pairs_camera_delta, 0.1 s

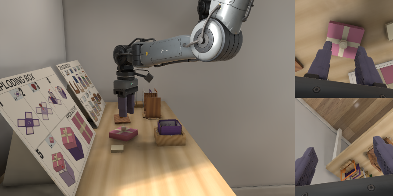R 279 -223 1145, 0 98 21, -49 18 -85, 94. L -77 52 866, 0 98 21, -45 19 -87, 40. Base. Camera 1090, 0 -98 -21

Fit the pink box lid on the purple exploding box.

R: position x=+0 y=+0 z=+0 | L: position x=-7 y=+0 z=+3 rotation rx=+0.0 ry=+1.2 rz=+0.3 | base forward=+0 left=+0 turn_left=+0.0
